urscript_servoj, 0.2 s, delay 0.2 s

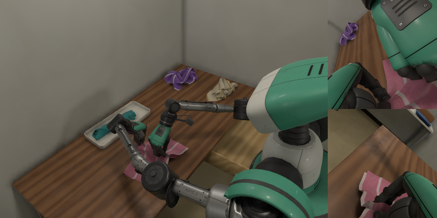R joints 61 26 -52 88 79 -77 -42, 510 -10 854, 0 0 -100, 4 100 0, 0, tips 15 34 124, 26 47 125, 6 51 125, -10 43 56, -22 41 51. L joints 82 6 -67 38 98 -71 -66, 631 -17 859, 1 -3 -100, -3 100 -3, 0, tips 13 -35 125, 20 -47 125, 7 -48 126, -10 -43 56, -22 -42 51. Torso joints 221. Base. Camera 50 593 1708, 46 -63 -62, -83 -56 -4
servoj([1.0577, 0.4583, -0.9081, 1.5421, 1.3789, -1.3375, -0.7260]) # right
rq_move(255) # right
set_thumb([0.015, 0.034, 0.124]) # right
set_index([0.026, 0.047, 0.125]) # right
set_middle([0.006, 0.051, 0.125]) # right
set_ring([-0.010, 0.043, 0.056]) # right
set_little([-0.022, 0.041, 0.051]) # right
servoj([1.4379, 0.1088, -1.1621, 0.6574, 1.7127, -1.2393, -1.1572]) # left
rq_move(255) # left
set_thumb([0.013, -0.035, 0.125]) # left
set_index([0.020, -0.047, 0.125]) # left
set_middle([0.007, -0.048, 0.126]) # left
set_ring([-0.010, -0.043, 0.056]) # left
set_little([-0.022, -0.042, 0.051]) # left
set_torso([0.221])
set_base([0.000, 0.000, 0.0000])

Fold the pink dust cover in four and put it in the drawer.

servoj([1.0622, 0.4554, -0.9072, 1.5369, 1.3846, -1.3441, -0.7347]) # right
set_thumb([0.018, 0.064, 0.111]) # right
set_index([0.019, 0.035, 0.119]) # right
set_middle([0.005, 0.036, 0.117]) # right
set_ring([-0.010, 0.042, 0.056]) # right
set_little([-0.021, 0.041, 0.051]) # right
servoj([1.4365, 0.1128, -1.1621, 0.6650, 1.7117, -1.2392, -1.1546]) # left
set_thumb([0.019, -0.066, 0.111]) # left
set_index([0.019, -0.035, 0.119]) # left
set_middle([0.004, -0.033, 0.117]) # left
set_ring([-0.010, -0.043, 0.055]) # left
set_little([-0.021, -0.041, 0.052]) # left
set_base([0.000, 0.000, 0.0001])
